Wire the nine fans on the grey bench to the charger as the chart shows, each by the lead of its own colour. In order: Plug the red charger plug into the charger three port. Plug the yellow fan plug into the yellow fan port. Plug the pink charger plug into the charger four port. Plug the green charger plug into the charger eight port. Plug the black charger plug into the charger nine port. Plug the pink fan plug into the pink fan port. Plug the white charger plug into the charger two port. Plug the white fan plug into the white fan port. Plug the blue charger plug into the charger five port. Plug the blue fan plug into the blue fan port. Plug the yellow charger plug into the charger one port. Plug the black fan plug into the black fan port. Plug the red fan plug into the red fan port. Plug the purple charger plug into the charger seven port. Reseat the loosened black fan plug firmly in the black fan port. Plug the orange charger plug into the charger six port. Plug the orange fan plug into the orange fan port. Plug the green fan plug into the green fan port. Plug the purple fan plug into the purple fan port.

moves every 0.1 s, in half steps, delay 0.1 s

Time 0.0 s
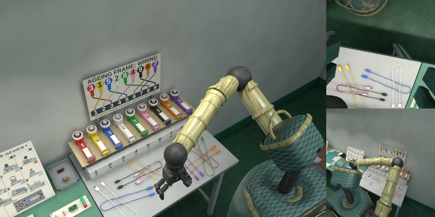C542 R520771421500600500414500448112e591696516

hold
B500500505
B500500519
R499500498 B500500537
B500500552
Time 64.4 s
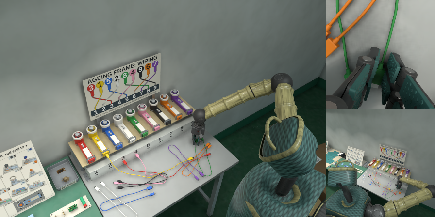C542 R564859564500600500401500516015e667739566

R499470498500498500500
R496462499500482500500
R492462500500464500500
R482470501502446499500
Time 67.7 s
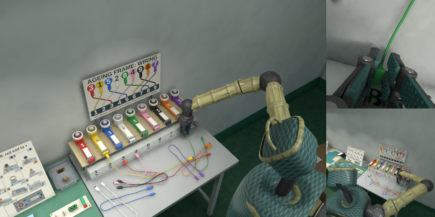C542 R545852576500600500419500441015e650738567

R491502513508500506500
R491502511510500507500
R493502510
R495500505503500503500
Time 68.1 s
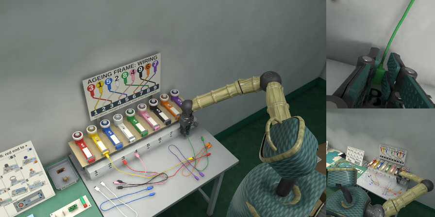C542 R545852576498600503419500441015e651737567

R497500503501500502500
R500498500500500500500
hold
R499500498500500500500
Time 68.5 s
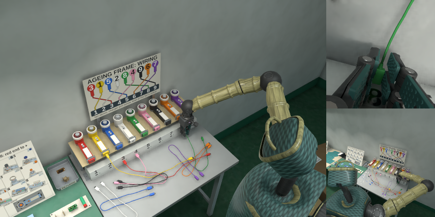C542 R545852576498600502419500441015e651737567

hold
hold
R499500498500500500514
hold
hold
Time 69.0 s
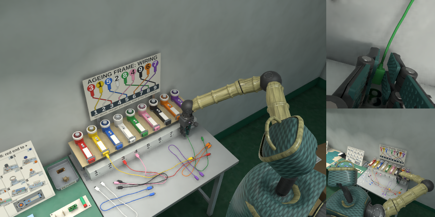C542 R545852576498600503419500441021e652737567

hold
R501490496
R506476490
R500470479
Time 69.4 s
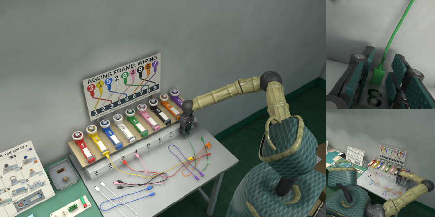C542 R545851576498600502419500441029e652737567

R486470464
R463476448499496498500
R442488433499490498500
R427496423500482500500
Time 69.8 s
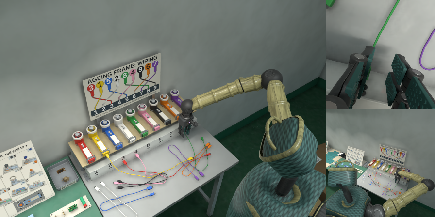C542 R542845568498600502420500440029e650733566

R421498416500474500500
R419498412499468498500
R417498411498466499500
R415500412498466501503
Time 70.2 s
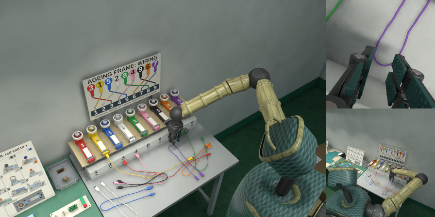C542 R525845550499600502432501426029e631731564

R416500413500466500500
R416500413500466500507
R416500413498466501500
R418500413498466501506
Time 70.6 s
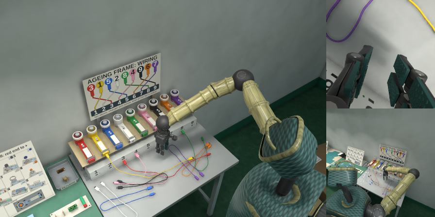C542 R504845528499600501457500410038e604732558

R416498413500466500500
R418500413500466500506
R418500413500466500500
R416500413500466500506
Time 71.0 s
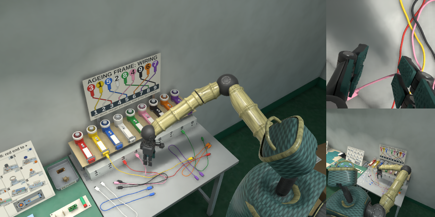C542 R488845512500600500479500402051e588734551

R416500415500466500500
R418500415500468500506
R420502414500474500500
R429512424501482502500
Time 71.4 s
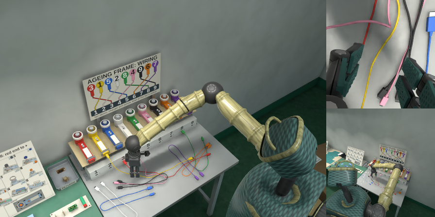C542 R467845490501600500508500400064e564739535

R441522438
R459528457
R478526479
R492520492501500502503
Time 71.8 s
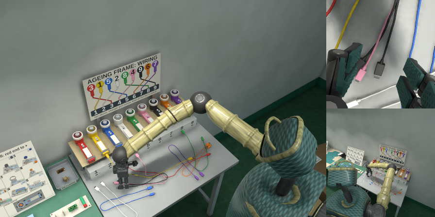C542 R456849478501600500513500401064e555744527

R499510498501500502503
hold
hold
hold
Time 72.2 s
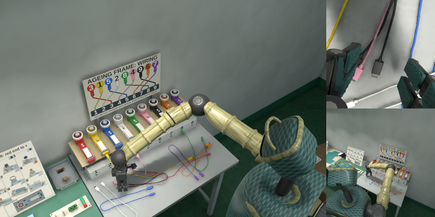C542 R455852477500600501513501401067e553746526

hold
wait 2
R499516496499500498462
R498532494498500499500
R501534496
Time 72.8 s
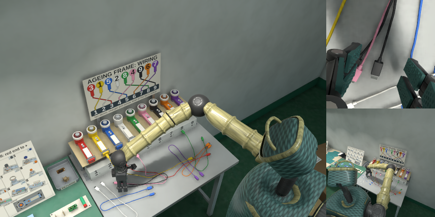C542 R455855476500600500513500401048e553748526

R502526499
R502514499
hold
R500502500500500500471
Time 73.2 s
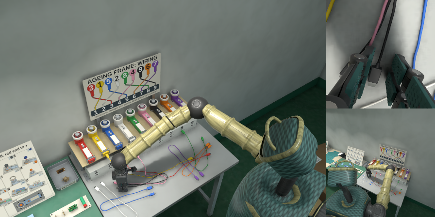C542 R455859476500600500513500401029e552751526

hold
hold
hold
hold
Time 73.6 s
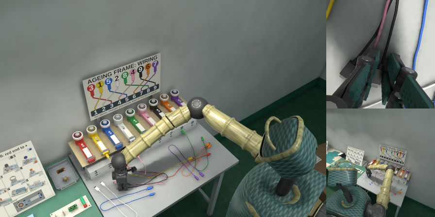C542 R455859476500600500513499401015e552751526

hold
R500484500
R500464500
R502440501
R508420500500502500500
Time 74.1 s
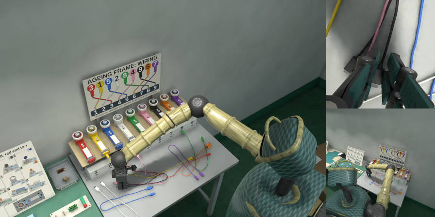C542 R455853476500600500513500401015e553748526

R513400501500508500500
R519386501499514498500
R523380502499518498500
R526380503499520498500e536422509
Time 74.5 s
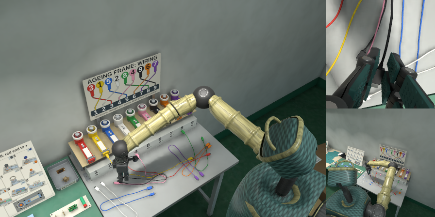C542 R458831477500600500506500400015e558735529

R526380503499522498500e537420504
R528378503499522498500
R528380503499522498500
R526380503500522500500
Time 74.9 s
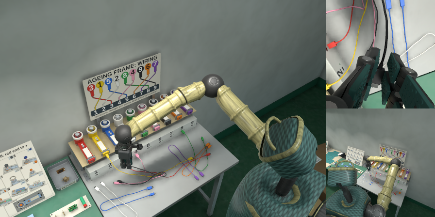C542 R464804478500600500490500401015e567718531

R526380503500520500500
R528378503499522498500
R528380503499522498500e539436491
R528380503499522498500e540434487
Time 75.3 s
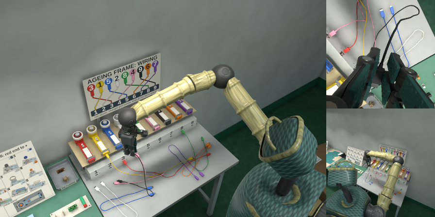C542 R470777478500600500473500404015e576704531

R527380501500522500500e539438485
R526378503500522500500e539442485
R526380505499520498500e537444483
R526380503499520498500
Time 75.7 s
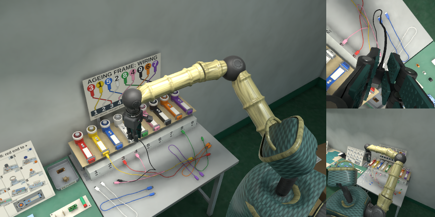C542 R477747479500600500456500410015e588687527

R527382501500522500500
R527382501500522500500
R528380503500520500500
R526382503502520499500e528452467
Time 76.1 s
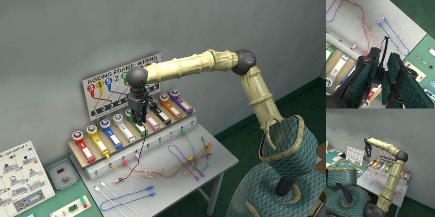C542 R484721480499600500442499418015e596676523

R526382503501522498500e527450461
R525382501499520498500e523456463
R525382501500518500500
R526390503500518500500
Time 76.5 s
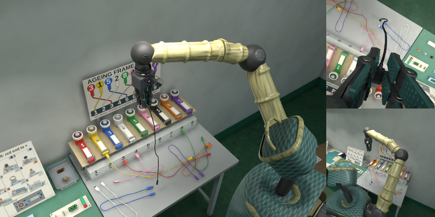C542 R489698480500600500432500427015e600668516

R523402502500512500500
R518422499502506499500
R510446499
R506466500
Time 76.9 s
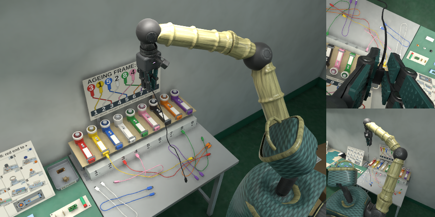C542 R494676481500600500426500433015e603661509

R502484501
hold
hold
hold
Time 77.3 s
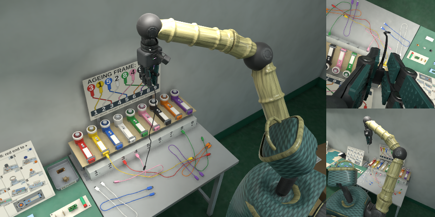C542 R494674481500600500426500433015e603661508

hold
hold
hold
hold
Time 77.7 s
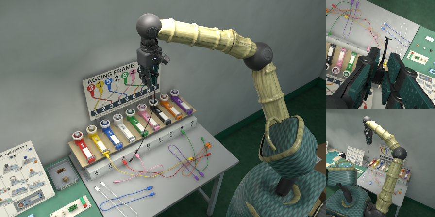C542 R494675481500600500426500433015e603661508

hold
hold
hold
hold
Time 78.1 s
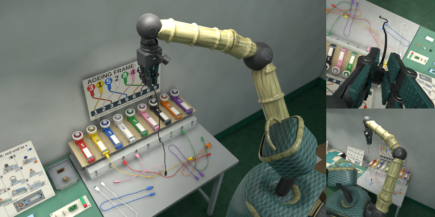C542 R494675481500600500426500433015e603661508

hold
hold
hold
hold
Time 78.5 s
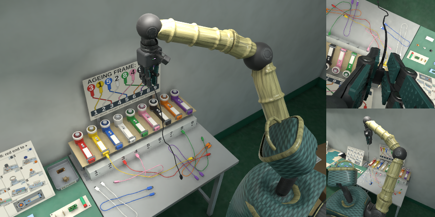C542 R494675481500600500426500433015e603661508

hold
hold
hold
hold
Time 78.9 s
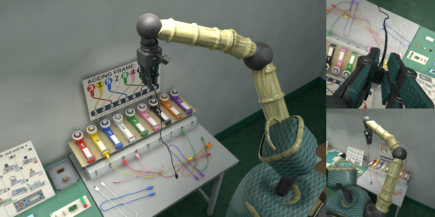C542 R494675481500600500426500433015e603661508

hold
hold
hold
hold
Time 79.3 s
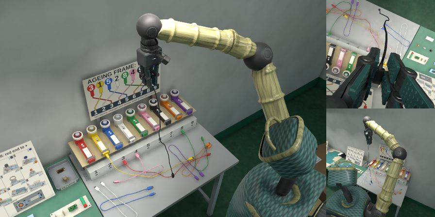C542 R494675481500600500426500433015e603661508

hold
hold
hold
hold
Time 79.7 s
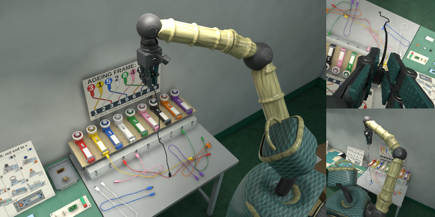C542 R494675481500600500426500433015e603661508

hold
hold
hold
hold
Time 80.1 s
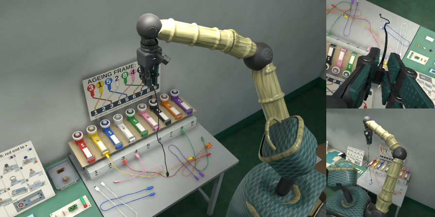C542 R494675481500600500426500433015e603661508

hold
hold
hold
hold
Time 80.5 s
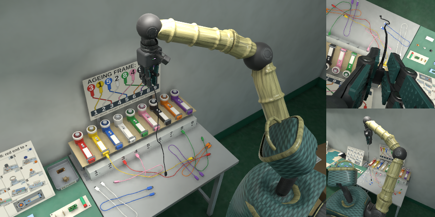C542 R494675481500600500426500433015e603661508

hold
hold
hold
hold
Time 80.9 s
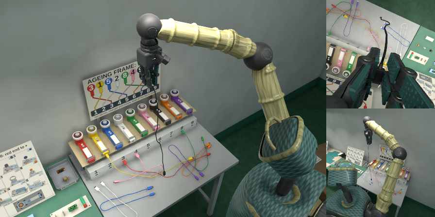C542 R494675481500600500426500433015e603661508

hold
hold
hold
hold
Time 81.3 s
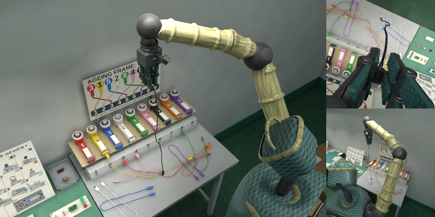C542 R494675481500600500426500433015e603661508

hold
hold
hold
hold
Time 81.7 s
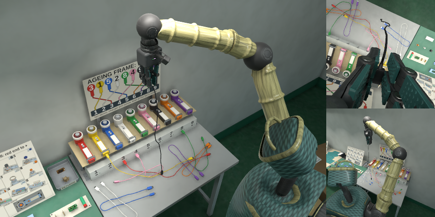C542 R494675481500600500426500433015e603661508

hold
hold
hold
hold
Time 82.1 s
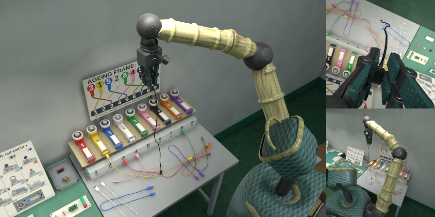C542 R494675481500600500426500433015e603661508

hold
hold
hold
hold
